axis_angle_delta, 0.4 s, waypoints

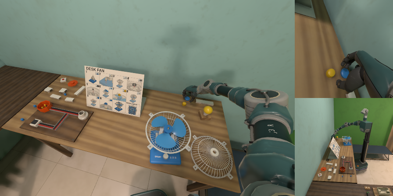R 641 -420 61, 0 0 -100, 94 34 0, 42, tips 15 18 124, 23 75 125, 6 75 125, -10 40 66, -21 39 60. Base. Camera 131 -20 726, 65 -12 -75, -19 -98 0

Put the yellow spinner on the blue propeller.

position: -1.0 1.9 -3.0; gripper: 4.2; thumb: 0.0 0.0 0.0; index: 0.0 0.0 0.0; middle: 0.0 0.0 0.0; ring: 0.0 0.0 0.0; little: 0.0 0.0 -0.1
base: 0.0 0.0 0.0
